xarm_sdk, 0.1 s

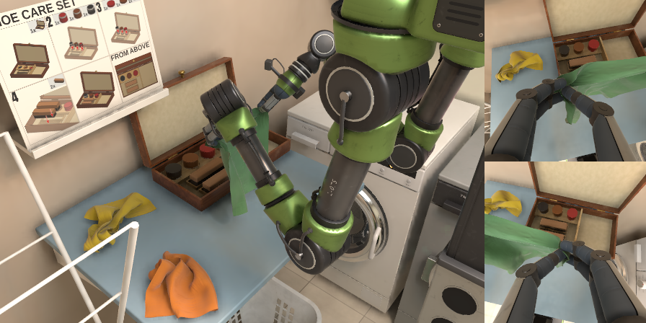R 536 -102 1166, 60 11 -79, 28 -96 8, 0, tips 0 -4 145, 12 1 146, -12 3 148. L 534 95 1163, 61 -10 -79, -28 -96 -9, 0, tips 0 3 145, 12 -7 147, -12 -8 146. Base. Camera -179 808 1815, 53 -61 -59, -75 -66 -1
right.set_servo_cartesian([535.7, -102.4, 1165.8, 174.0, -37.3, 20.0])
right.set_gripper_position(0)
right.move_thumb(0.0, -4.3, 145.2)
right.move_index(11.5, 1.5, 145.9)
right.move_middle(-11.5, 3.0, 147.5)
left.set_servo_cartesian([534.1, 94.8, 1163.1, -173.8, -37.5, -19.8])
left.set_gripper_position(0)
left.move_thumb(0.0, 3.2, 144.9)
left.move_index(11.5, -6.9, 147.4)
left.move_middle(-11.5, -7.5, 145.6)
base.move(0.0, 0.0, 0.0)

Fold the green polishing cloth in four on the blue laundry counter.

right.set_servo_cartesian([536.0, -103.0, 1167.2, 173.5, -37.3, 20.4])
right.move_thumb(0.0, 25.5, 125.2)
right.move_index(11.5, -20.7, 132.5)
right.move_middle(-11.5, -23.8, 131.1)
left.set_servo_cartesian([534.1, 94.6, 1163.9, -173.9, -37.7, -19.8])
left.move_thumb(0.0, -25.8, 124.5)
left.move_index(11.5, 20.3, 132.6)
left.move_middle(-11.5, 14.8, 133.8)
